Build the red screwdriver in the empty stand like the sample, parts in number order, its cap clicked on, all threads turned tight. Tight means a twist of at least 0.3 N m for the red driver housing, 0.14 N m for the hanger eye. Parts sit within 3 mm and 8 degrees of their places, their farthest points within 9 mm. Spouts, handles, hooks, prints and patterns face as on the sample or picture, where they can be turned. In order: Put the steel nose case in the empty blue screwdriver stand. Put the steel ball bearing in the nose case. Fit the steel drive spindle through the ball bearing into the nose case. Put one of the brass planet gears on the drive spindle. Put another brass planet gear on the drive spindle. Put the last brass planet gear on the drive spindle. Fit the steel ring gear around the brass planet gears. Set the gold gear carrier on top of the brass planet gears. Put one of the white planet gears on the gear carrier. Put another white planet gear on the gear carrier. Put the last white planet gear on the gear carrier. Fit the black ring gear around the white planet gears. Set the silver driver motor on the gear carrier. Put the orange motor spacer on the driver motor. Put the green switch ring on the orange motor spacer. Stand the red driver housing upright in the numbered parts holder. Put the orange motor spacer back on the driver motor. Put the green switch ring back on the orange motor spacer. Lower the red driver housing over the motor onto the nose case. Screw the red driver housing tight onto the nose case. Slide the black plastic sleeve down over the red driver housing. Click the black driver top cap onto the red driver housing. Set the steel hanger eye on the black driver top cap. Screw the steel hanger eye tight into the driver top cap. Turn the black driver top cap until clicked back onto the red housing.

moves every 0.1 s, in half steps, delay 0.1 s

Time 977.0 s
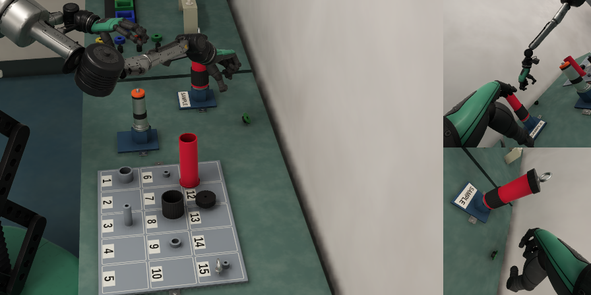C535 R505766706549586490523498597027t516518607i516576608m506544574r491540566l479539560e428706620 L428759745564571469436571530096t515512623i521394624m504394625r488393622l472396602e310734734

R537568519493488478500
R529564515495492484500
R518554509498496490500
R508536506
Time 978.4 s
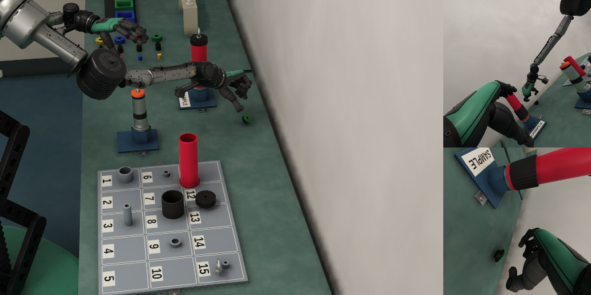C535 R515783710564576490515500599034t517514613i515582616m506544574r491540566l479539560e426716634 L428759745564571469436571530096t515512623i521394624m504394625r488393622l472396602e310734734

Rt500481503i501510502
Rt498492499i501506499
Rt498496499
hold
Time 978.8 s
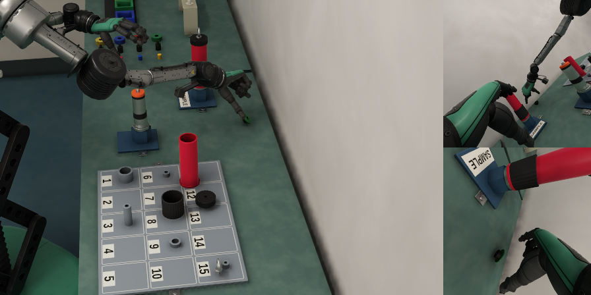C535 R515783710564576490515500599069t517489624i515603624m506544574r491540566l479539560e426716634 L428759745564571469436571530096t515512623i521394624m504394625r488393622l472396602e310734734

R500500500t499507501i500492501
R500504500t500514502i500486502
R500508500t500515501i500483501
R500508500t500511500i500486500
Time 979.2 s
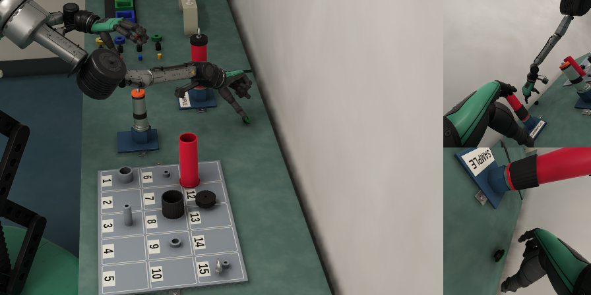C535 R515784710564576490515500599060t515496624i515597625m506544574r491540566l479539560e426716635 L428759745564571469436571530096t515512623i521394624m504394625r488393622l472396602e310734734

R500506500t500510500i500488500
R500504500t500512500i500494500
Rt500505500i500495500
Rt500503500
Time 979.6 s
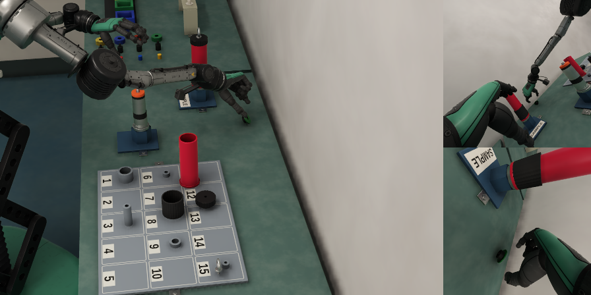C535 R515785710564576490515500599037t515511625i516581625m506544574r491540566l479539560e426717635 L428759745564571469436571530096t515512623i521394624m504394625r488393622l472396602e310734734

Rt500502500
Rt500503500
Ri500495500r500500499l500500499
Ri499500500r499500500l500499500
Rl500499500
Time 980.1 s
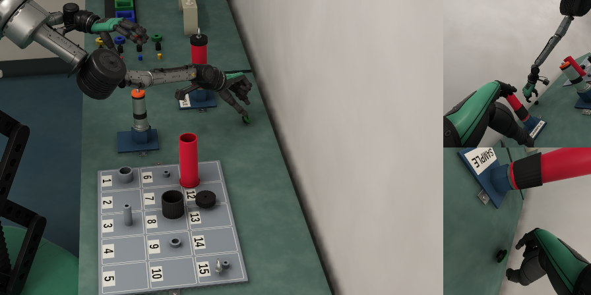C535 R515785710564576490515500599029t515516625i515576625m506544574r490540566l479539559e426717635 L428759745564571469436571530096t515512623i521394624m504394625r488393622l472396602e310734734

Rl500500501
Rl500501500
hold
R498502500t500501500i500498500
R496512500t500505499i501496500r500500499l500500499
R496524502500498500500t500501500i500499500r501500500l501500500
R496534502
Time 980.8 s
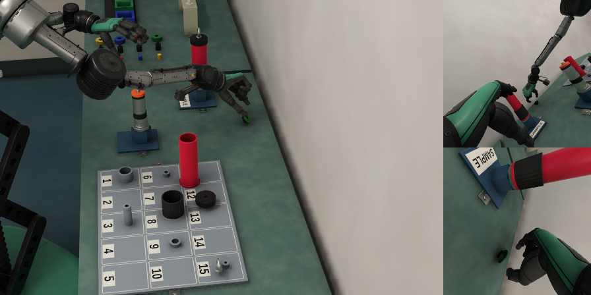C535 R514786710564576490515500599028t515517624i515576625m506544574r490540566l478539559e426717636 L428759745564571469436571530096t515512623i521394624m504394625r488393622l472396602e310734734

R498536502
R498532500
R500524500
R500514498
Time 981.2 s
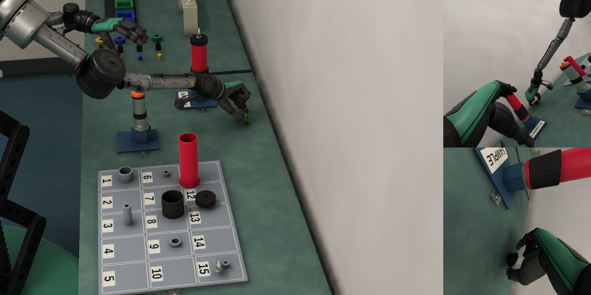C535 R514793710564576491514500599028t515517625i515576625m506544574r491540566l479539560e425719640 L428759745564571469436571530096t515512623i521394624m504394625r488393622l472396602e310734734

hold
hold
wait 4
R498500500
hold
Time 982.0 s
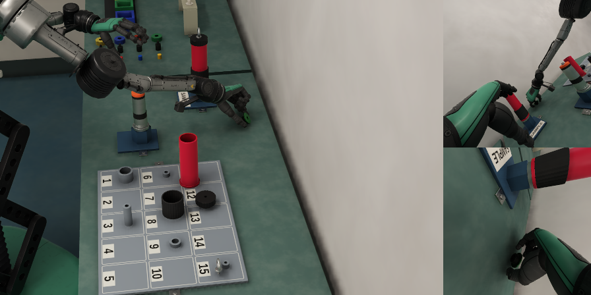C535 R514795710564576491514500599028t515517625i515576625m506544574r491540566l479539560e425719641 L428759745564571469436571530096t515512623i521394624m504394625r488393622l472396602e310734734

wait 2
Rt500505500i500495500
hold
Rt500505500i500495500
Rt500505500i500495500
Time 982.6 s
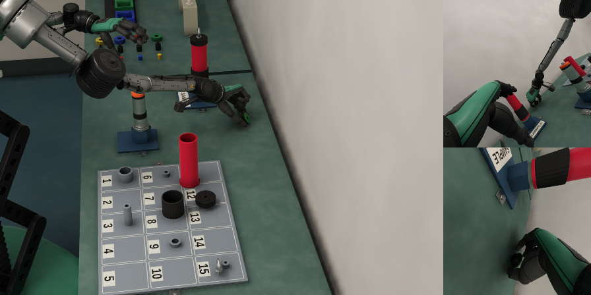C535 R514795710564576491514500599023t515520625i515573625m506544574r491540566l479539560e425719641 L428759745564571469436571530096t515512623i521394624m504394625r488393622l472396602e310734734

Rt500505500i500495500
Rt500505500i500495500
Rt500505500i500495500
Rt500505500i500495500
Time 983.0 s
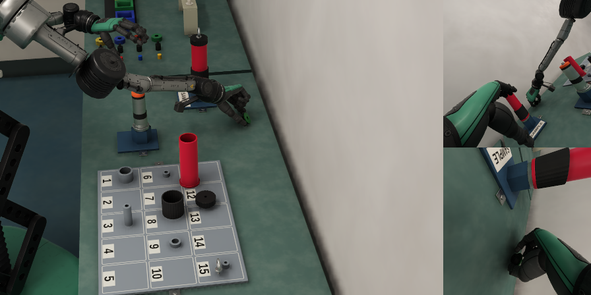C535 R514795710564576491514500599015t515526625i515568625m506544574r491540566l479539560e425719641 L428759745564571469436571530096t515512623i521394624m504394625r488393622l472396602e310734734

Rt500505500i500495500
Rt499506500i500495500
Rt500502499i500498499
Rt501506498i501494498m500500499r499501498l500500499
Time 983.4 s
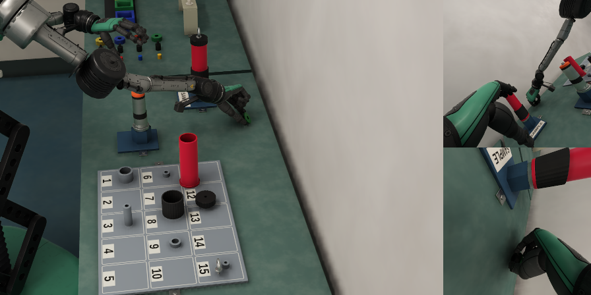C535 R514795710564576491514500599008t515531625i515563626m506544574r491540566l479539560e425719641 L428759745564571469436571530096t515512623i521394624m504394625r488393622l472396602e310734734

Rt501508497i501492497m500500497r500500497l500500497
Rr500500497
Ri501493498m500500497r500500497l500500497
Rm500500497r500500497
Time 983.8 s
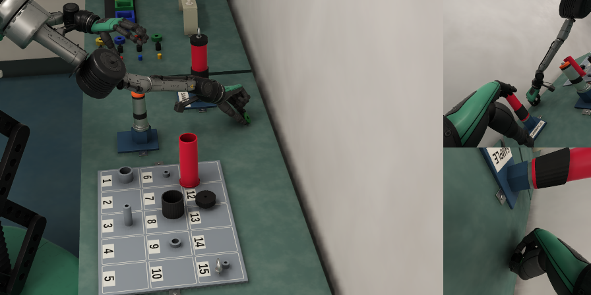C535 R514795710564576491514500599007t515531624i515562625m506544571r490540563l479539557e425719641 L428759745564571469436571530096t515512623i521394624m504394625r488393622l472396602e310734734

Rm500500497r500500497l500500498
Rm500500497r500500497l500501498
hold
Rm500500497r500501498l500501498
hold
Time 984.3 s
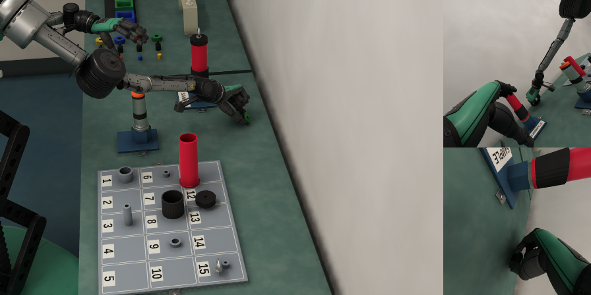C535 R514795710564576491514500599007t515531624i515562625m506544566r490540558l478541553e425719641 L428759745564571469436571530096t515512623i521394624m504394625r488393622l472396602e310734734

hold
Rr499502499
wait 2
R500494500
R498486500
R492482500
